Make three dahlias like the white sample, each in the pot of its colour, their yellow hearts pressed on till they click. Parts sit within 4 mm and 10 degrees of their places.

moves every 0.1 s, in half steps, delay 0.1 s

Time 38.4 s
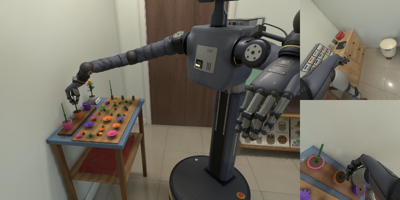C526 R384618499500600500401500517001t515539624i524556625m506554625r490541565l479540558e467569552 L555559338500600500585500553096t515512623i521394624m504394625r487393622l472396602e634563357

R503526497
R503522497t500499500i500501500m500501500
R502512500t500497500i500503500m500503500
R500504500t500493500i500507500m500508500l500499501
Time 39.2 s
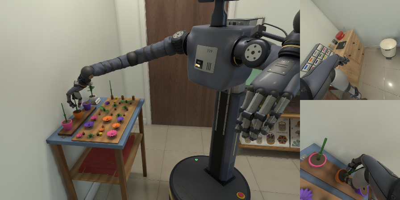C526 R385623499500600500401500517021t515529624i524565625m506565625r490541566l478539559e467571552 L555559338500600500585500553096t515512623i521394624m504394625r487393622l472396602e634563357

hold
hold
hold
R500474500
R500448500
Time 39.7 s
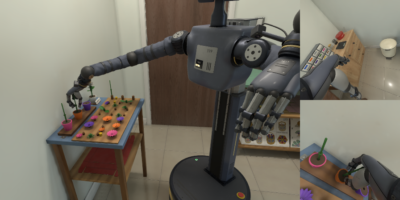C526 R385623499500600501401500517023t515528624i524566625m506565625r490541566l478539559e467570552 L555559338500600500585500553096t515512623i521394624m504394625r487393622l472396602e634563357

R500428500
R502424500
R500420500
R501422504t500497500i500502500m500503500
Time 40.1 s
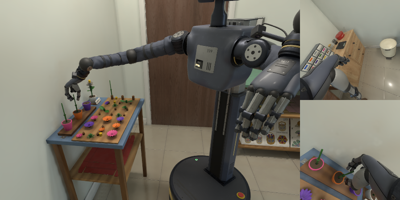C526 R385607499500600500401500517023t515528624i524566625m506566625r490541566l478539559e466565553 L555559338500600500585500553096t515512623i521394624m504394625r487393622l472396602e634563357

R509422518
R522424536e507468537
R534428559e520466561
R543440578e532470576
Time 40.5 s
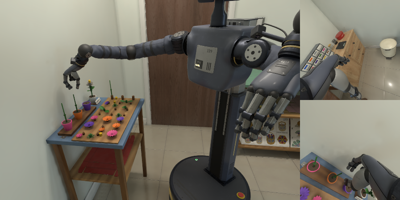C526 R388591504500600500401500517028t515525624i524568625m506568625r490541566l478539559e467559560 L554559338500600500585500553096t515512623i521394624m504394625r487393622l472396602e634563357

R550468590
R553498596
R553518596
R553530596
